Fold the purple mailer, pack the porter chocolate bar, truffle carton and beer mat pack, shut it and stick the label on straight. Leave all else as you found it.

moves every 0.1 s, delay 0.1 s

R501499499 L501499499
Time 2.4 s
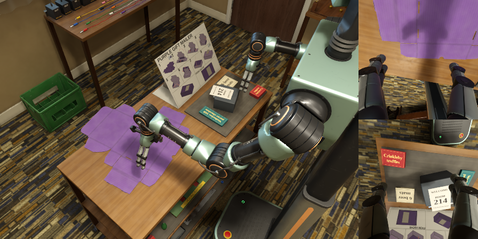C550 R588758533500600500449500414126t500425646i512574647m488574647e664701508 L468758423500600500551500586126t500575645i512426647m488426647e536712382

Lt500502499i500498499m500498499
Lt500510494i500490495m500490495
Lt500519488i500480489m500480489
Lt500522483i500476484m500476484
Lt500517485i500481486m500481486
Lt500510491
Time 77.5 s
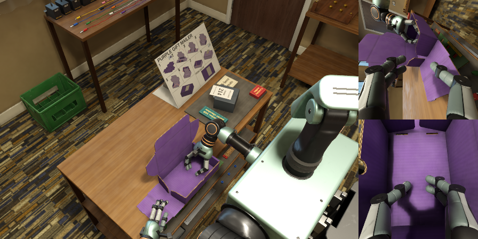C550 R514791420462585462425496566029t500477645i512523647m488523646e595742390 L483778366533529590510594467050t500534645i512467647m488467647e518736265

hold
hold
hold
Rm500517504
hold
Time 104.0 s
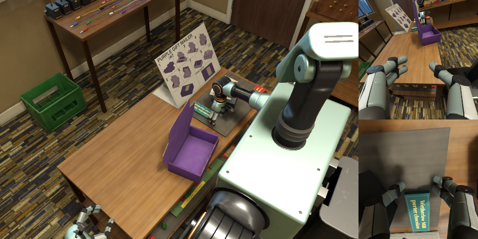C550 R547791496500600500435500424052t500466645i512536646m488535646e595707438 L434743348546540579578524443044t500531645i512470647m488470647e479707270

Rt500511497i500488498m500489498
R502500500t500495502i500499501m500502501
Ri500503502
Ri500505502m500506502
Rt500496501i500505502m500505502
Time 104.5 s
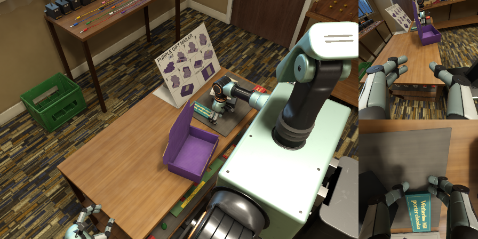C550 R548791496500600500435500424039t500472645i512528646m488528646e595707438 L434743348546541579578524443044t500531645i512470647m488470647e479707270

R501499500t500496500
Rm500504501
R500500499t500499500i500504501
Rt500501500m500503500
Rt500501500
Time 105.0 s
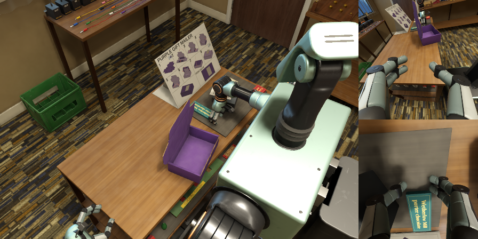C550 R548791496500600500435500424045t500468645i512530647m488530647e595706438 L434743348546541579578524443044t500531645i512470647m488470647e479707270

R500494499t500495500i500510500m500509500
R500476499t500486500i500521499m500519499
R501457500t500482500i500520499m500518499
R501448499i500511499m500511500
R497453501i500503500m500503500
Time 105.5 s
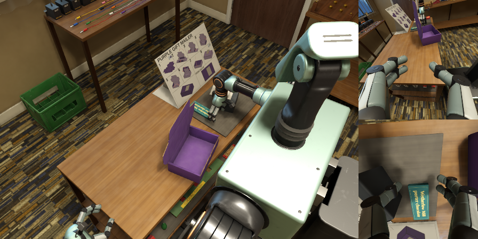C550 R548779496500600500435500424077t500454646i512549647m488548646e600704439 L434743348546540579578524443044t500531645i512470647m488470647e479707270

R485466511
R471479521
R460489529500499500500
R460494528
R476497516500499500500
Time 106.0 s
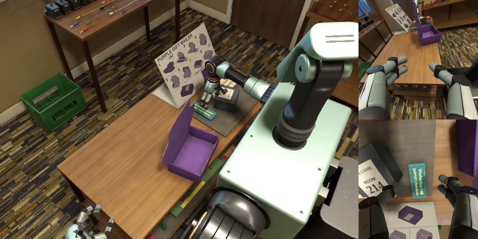C550 R535767506500600500436500423082t500450645i512549647m488549647e591701445 L434743348546541579578524443044t500531645i512470647m488470647e479707270

hold
hold
hold
R501499499
hold
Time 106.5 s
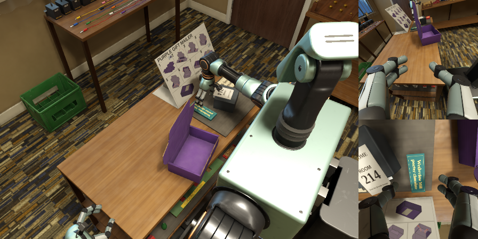C550 R532766508500600500436500423082t500450645i512549647m488549647e582700447 L434743348546541579578524443044t500531645i512470647m488470647e479707269

hold
R500500500
hold
hold
hold
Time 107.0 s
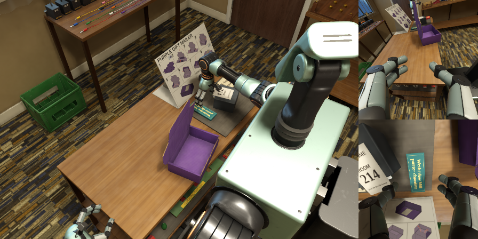C550 R531766508500600500436500423082t500450645i512549647m488549647e581700447 L434743348546541579578524443044t500531645i512470647m488470647e479707270

hold
R500499499 B505497501
B516492504
B526488507
B527488508
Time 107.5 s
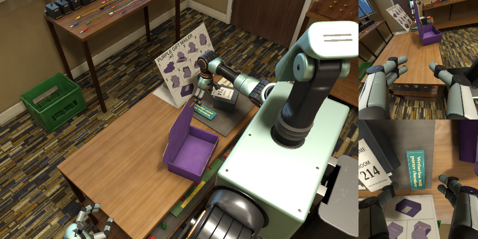C550 R528765511500600500437500423082t500450645i512549647m488549647e579700449 L432742349545540580579525443044t500531645i512470647m488470647e478707272

B517492505
hold
hold
hold
hold
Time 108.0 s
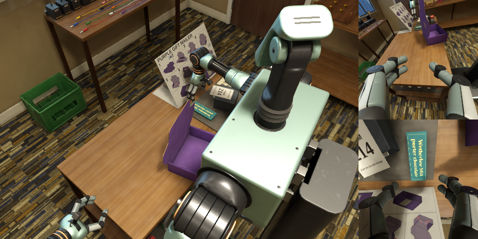C550 R522766517500600500438500422082t500450645i512549647m488549647e574700457 L428743355544541580579524444044t500531645i512470647m488470647e475707277

hold
hold
hold
hold
hold
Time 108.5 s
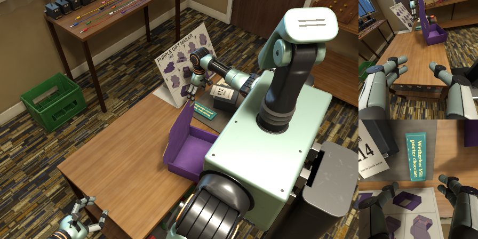C550 R521767518500600500438500422082t500450645i512549647m488549647e573700456 L427743355544541580579524444044t500531645i512470647m488470647e475707278

hold
R502519498t500503500m500499500 L501499499
R502540499t500507500i500497500m500496500
R503549498t500501500m500498500
R503544499t500503500m500497500
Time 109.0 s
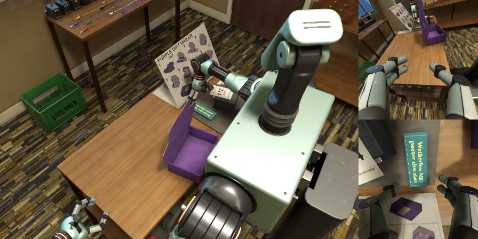C550 R523777516500600499438500422077t500454645i512548647m488547646e571701455 L428743355544541580579524444044t500531645i512470647m488470647e475707277

R503536498t500507500i500494500m500494500
R502524498t500498500i500500499m500501500
R502512498i500501500m500502500
R501504499
hold
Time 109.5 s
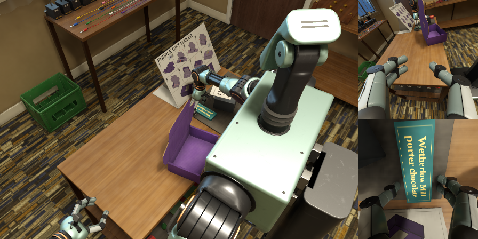C550 R524791516500600500438500422076t500453646i512546646m488546646e563700455 L428743355544541580579524444044t500531645i512470647m488470647e475707277

hold
Rt500505500i500496500m500496500
Rt500512500i500488500m500488500
Rt500512500m500488500
Rt500511500i500488500m500488500
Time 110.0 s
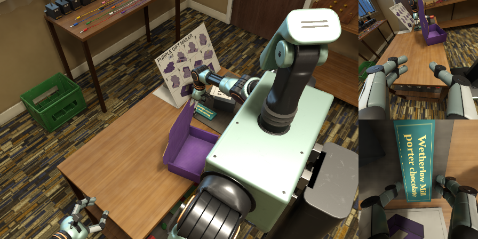C550 R523791516500600500438500422064t500460646i512541647m488540647e563700455 L428743355544541580579524444044t500531645i512470647m488470647e475707277

Rt500501500i500499500m500499500
Rt500504499i500498499m500497499
Rt500510498i500495499m500493499
Rt500512498i500492499m500491499
R501498499t500511498m500491499
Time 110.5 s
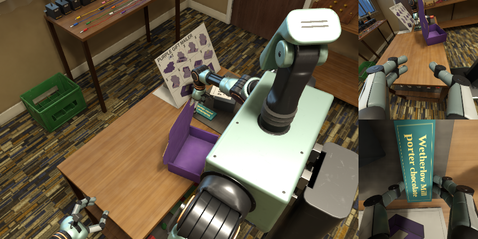C550 R524791516500600500438500422054t500465645i512536646m488536646e563700455 L428743355544541580579524444044t500531645i512470647m488470647e475707277

R501490499t500513497i500489498m500487498
R501479499
R501461499
R503449499500502500500
R508449495500509500500
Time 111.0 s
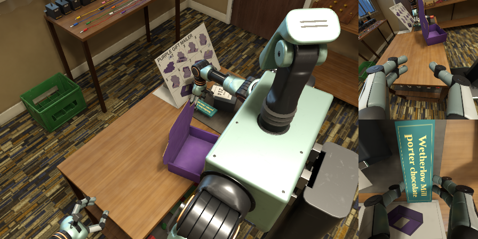C550 R524780516500600500437500422053t500465645i512535646m488535646e569702454 L428743355544541580579524444044t500531645i512470647m488470647e475707277

R515459490500517500500
R526476482500530500500
R536490477500541500500
R541499473499547501500
R542499473499548501500
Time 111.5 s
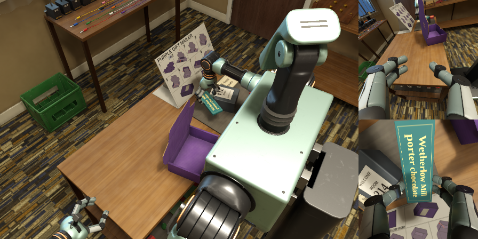C550 R535766508500600501408501460053t500465645i512535646m488535646e590701454 L428743355544540580579524444044t500531645i512470647m488470647e475707277

R536499472499546501500
R528500468499545500500
R508501462499536500500
R484502456499525500500
R465503452500517500500
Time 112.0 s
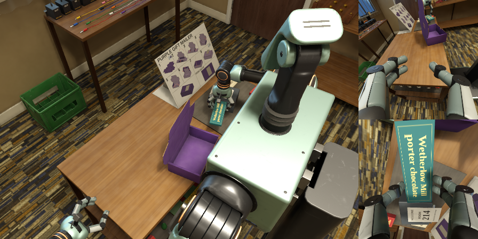C550 R547767492500600501405500531053t500465645i512535646m488535646e614692452 L428743355544541580579524444044t500531645i512470647m488470647e475707278

R456503450500513500500
R453503449500511500500
R453504449500510500500
R455504450500510500500
R455503451500510500500
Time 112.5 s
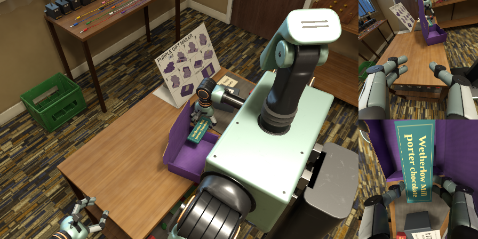C550 R524770466500600501414500552053t500465645i512535646m488535646e596714430 L428743355544541580579524444044t500531645i512470647m488470647e475707278

R466502463500507500500
R484500481
hold
R503499501499500501500
hold
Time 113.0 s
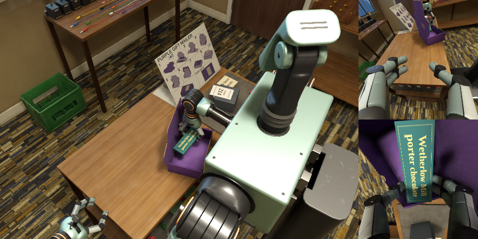C550 R512770454500600501419500558053t500465645i512535646m488535646e579720412 L428743354544540580579524444044t500531645i512470647m488470647e475707278

R501500501
hold
hold
R504502501500491500500
R511507505500478500500
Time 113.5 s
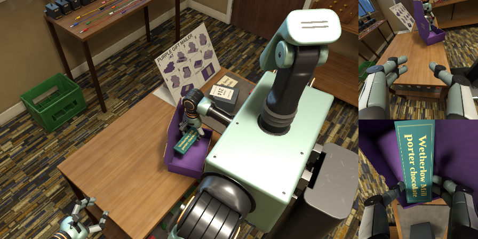C550 R512771454500600500418500558053t500465645i512535646m488535646e580720413 L428743354544540580579524444044t500531645i512470647m488470647e475707278

R513517506500474500500
R511526505500479500500
R505533502500488501500
R502538500
R501533499500499500500
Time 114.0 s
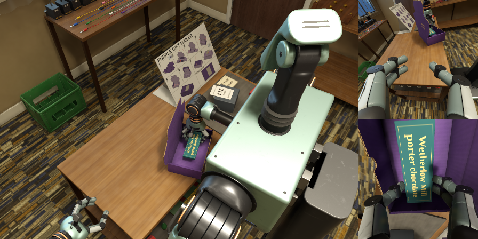C550 R516783456500600500404500528053t500465645i512535646m488535646e583720414 L428743355544541580579524444044t500531645i512470647m488470647e475707278

R501524500
R501512501
R501504500
hold
hold
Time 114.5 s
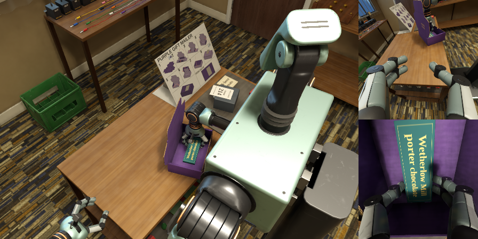C550 R516792456500600500404500528053t500465645i512535646m488535646e582720413 L428743355544541580579524444044t500531645i512470647m488470647e475707278

hold
hold
hold
R502499501
hold
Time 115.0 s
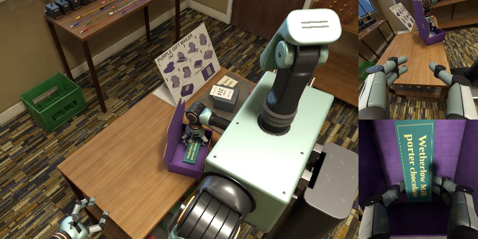C550 R516792456500600500404500528053t500465645i512535646m488535646e582720413 L428743355544541580579524444044t500531645i512470647m488470647e475707278

hold
hold
R501498500t500510498i500493499m500492499
R501494500t500503500i500498500m500498500
R501484500t500499500i500501500m500501500
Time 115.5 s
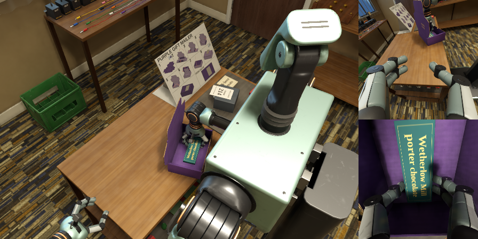C550 R516792457500600500404500528053t500465645i512535646m488535646e582720413 L428743355544540580579524444044t500531645i512470647m488470647e475707278

R501472500t500498500i500502500m500502500
R502459499t500497500i500503500m500503500
R503451500t500495500i500505500m500504500
R508453508500502500500t500490500i500510500m500509500
R516464519500504500500t500491500i500508500m500508500
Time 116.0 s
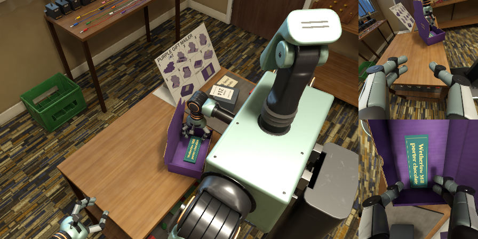C550 R517774457500600500404499528063t500460645i512540646m488539646e585720415 L428743354544540580579524444044t500531645i512470647m488470647e475707278

R528479534500506500500
R538493545499508500500
R544498552499509500500
R544499553500510500500
R542499551500510500500
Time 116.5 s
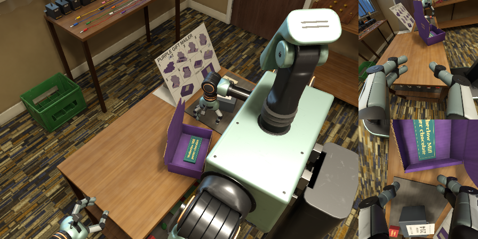C550 R534766477500600500408500540077t500452645i512546646m488546646e602709437 L428743355544540580579524444044t500531645i512470647m488470647e475707278

R542498550500510500500
R541497549500509500500
R542498550500509500500
R542499549500509501500
R542498550501509500500
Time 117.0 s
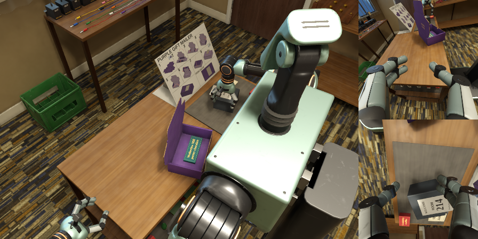C550 R555766503500600499416500555077t500452645i512546646m488546646e615687456 L428743355544541580579524444044t500531645i512470647m488470647e475707278

R543497551501509500500
R538498545500509500500
R526499529
R510499510501502500500
hold
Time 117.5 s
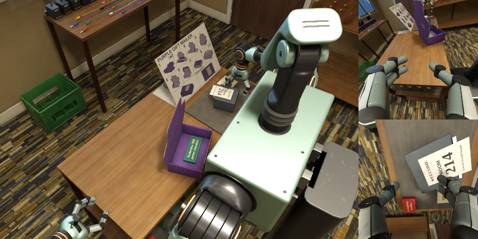C550 R573766524500600499425500566077t500452645i512546646m488546646e614679462 L428743355544541580579524444044t500531645i512470647m488470647e475707278

hold
hold
R500499499
B499496500
B494486499
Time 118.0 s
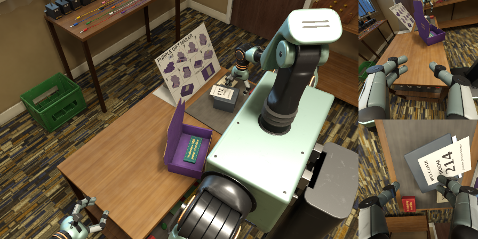C550 R572765524500600500425500566077t500452645i512546646m488546646e615679462 L428743355544541580579524444044t500531645i512470647m488470647e475707278

B488472498
B482459497
B478449497
B476446496
B477448496
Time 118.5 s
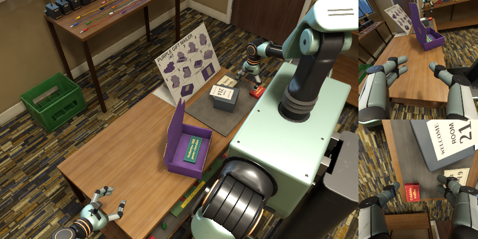C550 R591765535500600501425500566077t500452645i512546646m488546646e630679471 L445743367545540580579524443044t500531645i512470647m488470647e489707287

B481455497
B485465498
B491480499
hold
hold
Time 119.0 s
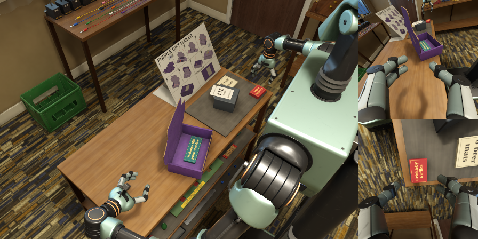C550 R609766546499600500426500567077t500452645i512546646m488546646e650679483 L462742379545541579578524443044t500531645i512470647m488470647e507707301

hold
hold
hold
hold
hold
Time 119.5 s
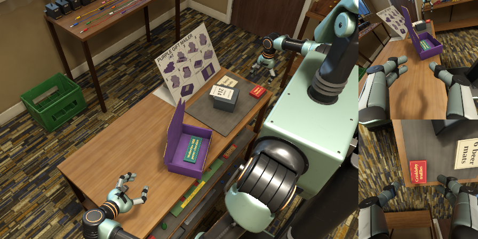C550 R608765545500600500426500567077t500452645i512546646m488546646e650679483 L461743378546540579578524443044t500531645i512470647m488470647e507707301

hold
hold
R500518499
R501539501
R501550500
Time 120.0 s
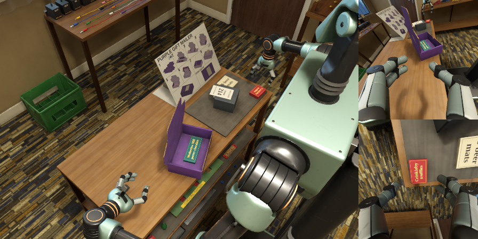C550 R609771546500600500426500567077t500452645i512546646m488546646e648681482 L461743378545541579578524443044t500531645i512470647m488470647e507707301

R501544501
R501537499
R500526498
R500513498
hold
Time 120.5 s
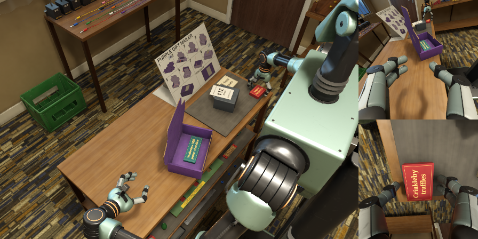C550 R609790546500600500426500567077t500452645i512546646m488546646e633695479 L461743379545541579578524443044t500531645i512470647m488470647e507707301

hold
hold
hold
hold
hold
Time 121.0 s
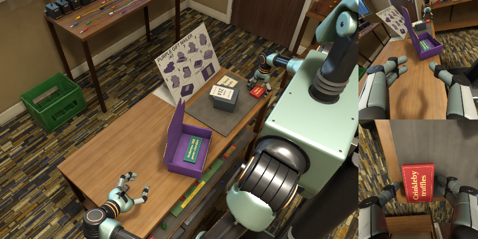C550 R609790546500600500426500567077t500452645i512546646m488546646e632695479 L461743379545541579578524443044t500531645i512470647m488470647e507707301

R501498498
hold
hold
hold
Rt500505500i500495500m500496500
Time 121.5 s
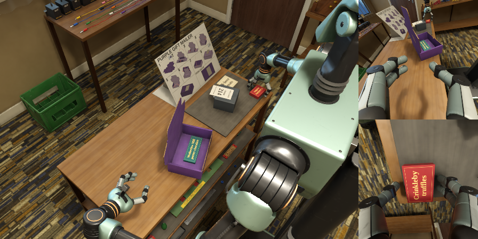C550 R609790546500600500426500567077t500452645i512546646m488546646e633695479 L461743379545541579578524443044t500531645i512470647m488470647e507707301

Rt500512500i500488500m500488500
R500499499t500512500i500488500m500488500
Rt500512500i500488500m500488500
Rt500503500i500497500m500497500
Rt500507498i500495499m500495499
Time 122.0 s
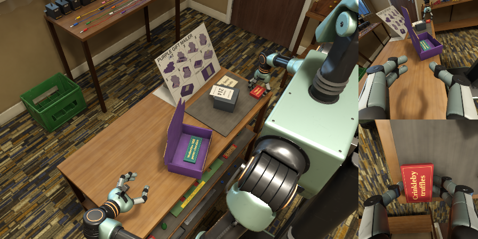C550 R609790546500600500426500567055t500464646i512535647m488535647e633695479 L461743379545541579578524443044t500531645i512470647m488470647e507707301

Rt500512497i500491498m500491498
Rt500513497
R501497499t500514497i500489498m500489498
R501490499
R501479500
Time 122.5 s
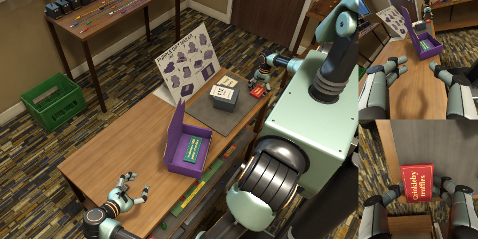C550 R609790546500600500426500567053t500465645i512535646m488535646e633695479 L461743379545541579578524443044t500531645i512470647m488470647e507707301

R501461500
R499449498
R490451490500499500500
R478462481499497500500
R463479470499495500500
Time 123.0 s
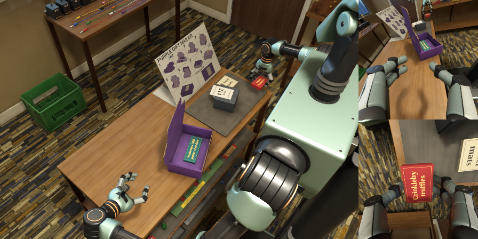C550 R606770544500600501425500566053t500465645i512535646m488535646e647685481 L462743379545541579578524443044t500531645i512470647m488470647e507707301

R451491462499494500500
R447498458500493500500
R445499456500492501500
R446499457500493501500
R446499457499493500500
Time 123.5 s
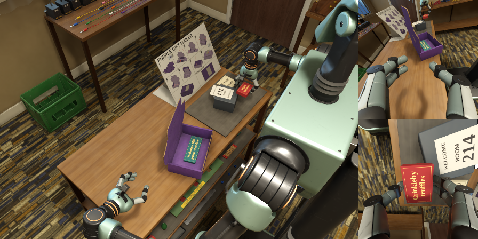C550 R581767524500600500418500557053t500465645i512535646m488535646e643693476 L461743379545541579578524443044t500531645i512470647m488470647e507707301

R447498458500493500500
R446499457500493500500
R447499458500493500500
R447499458500492500500
R448499458500492500500
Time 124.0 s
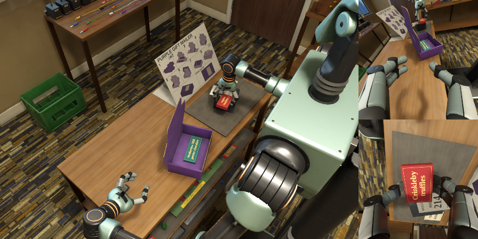C550 R552767503500600500411500546053t500465645i512535646m488535646e621712460 L461743379545541579578524443044t500531645i512470647m488470647e507707301

R452499458500494500500
R469501456500499500500
R493505455500505500500
R519509452500512501500
R535510455500515501500
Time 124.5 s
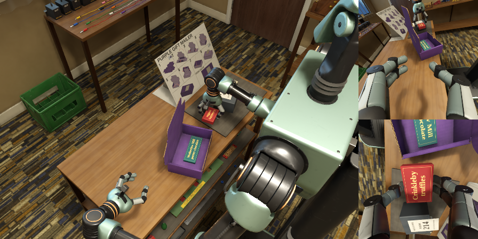C550 R536768481501600500410500544053t500465645i512535646m488535646e602719439 L461743378546540579578524443044t500531645i512470647m488470647e507707301

R530507470500511500500
hold
R501500500499501500500
hold
hold
